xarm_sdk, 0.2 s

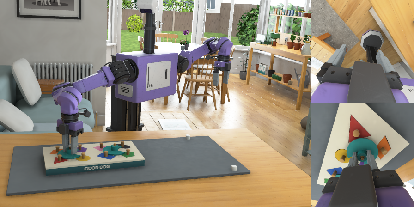R 273 -693 68, 0 0 -100, -97 -23 0, 29. L 350 280 229, 0 0 -100, 0 -100 0, 94. Base. Camera 1431 -1552 658, -62 74 -26, 75 66 5
right.set_servo_cartesian([273.0, -693.3, 67.9, -180.0, -0.2, -76.7])
right.set_gripper_position(262)
left.set_servo_cartesian([350.2, 279.7, 228.5, -180.0, 0.0, 0.0])
left.set_gripper_position(850)
base.move(0.0, 0.0, 0.0)

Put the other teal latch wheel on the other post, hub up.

right.set_servo_cartesian([272.9, -693.4, 65.2, -180.0, -0.2, -76.7])
right.set_gripper_position(3)
left.set_servo_cartesian([350.3, 280.1, 228.4, -180.0, 0.0, 0.1])
